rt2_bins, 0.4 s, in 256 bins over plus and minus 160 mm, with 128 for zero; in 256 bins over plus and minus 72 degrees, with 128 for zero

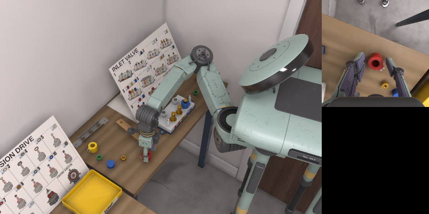R 542 78 803, 0 0 -100, -10 99 0, 52. Base. Camera 175 967 2178, 22 -63 -75, -94 -35 2

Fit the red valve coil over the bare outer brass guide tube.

0 128 128 123 128 127 128 144 128 128 128
